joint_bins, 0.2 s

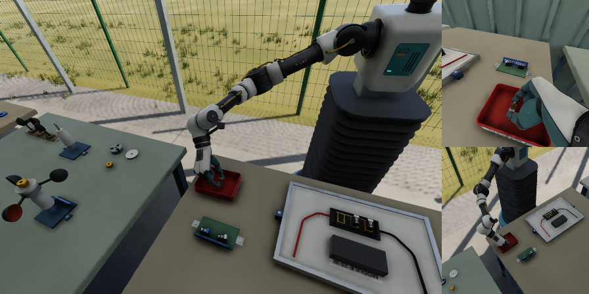R joints 17 64 62 100 -61 -15, 457 -581 834, 9 51 -85, 99 -17 0, 12, tips 16 27 124, 15 63 125, 7 45 62, -10 43 56, -22 42 51. Torso joints 301. Base. Camera 905 -429 1442, -70 -21 -68, -22 97 -7

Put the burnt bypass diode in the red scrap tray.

129 126 126 126 128 126 0 128 128 128 128 128 128 128 128 128 128 128 128 128 128 128 128 128 128 128
